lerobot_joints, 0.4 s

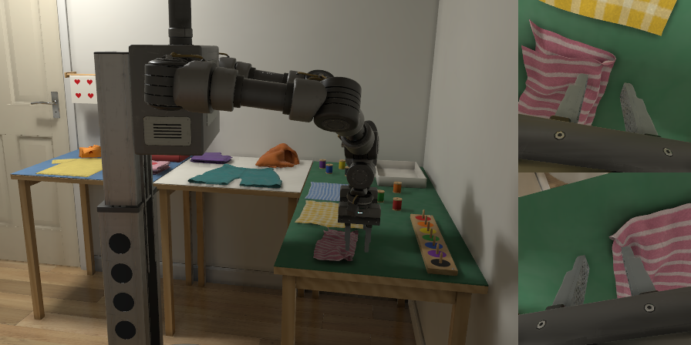R joints 86 6 -122 78 -57 3 82, 542 -94 801, 0 0 -100, -99 15 0, 40. L joints 85 1 -122 67 -59 7 61, 567 75 800, 0 0 -100, 99 -15 0, 40. Torso joints 765. Base. Camera 315 -1356 1332, -3 97 -25, 100 4 1
{"right_j1.pos": 86.4, "right_j2.pos": 5.7, "right_j3.pos": -122.1, "right_j4.pos": 77.8, "right_j5.pos": -57.3, "right_j6.pos": 2.9, "right_j7.pos": 82.5, "right_grip.pos": 37, "left_j1.pos": 85.1, "left_j2.pos": 1.1, "left_j3.pos": -121.7, "left_j4.pos": 67.3, "left_j5.pos": -58.7, "left_j6.pos": 7.2, "left_j7.pos": 61.1, "left_grip.pos": 37, "t1.pos": 765.0, "forward.pos": 0.0, "left.pos": 0.0, "turn_left.pos": 0.0}

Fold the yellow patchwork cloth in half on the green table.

{"right_j1.pos": 89.5, "right_j2.pos": 7.3, "right_j3.pos": -119.7, "right_j4.pos": 83.2, "right_j5.pos": -60.1, "right_j6.pos": 2.7, "right_j7.pos": 85.2, "right_grip.pos": 40, "left_j1.pos": 89.0, "left_j2.pos": 3.0, "left_j3.pos": -120.5, "left_j4.pos": 73.7, "left_j5.pos": -60.3, "left_j6.pos": 7.2, "left_j7.pos": 64.4, "left_grip.pos": 40, "t1.pos": 764.9, "forward.pos": 0.1, "left.pos": 0.0, "turn_left.pos": 0.0}
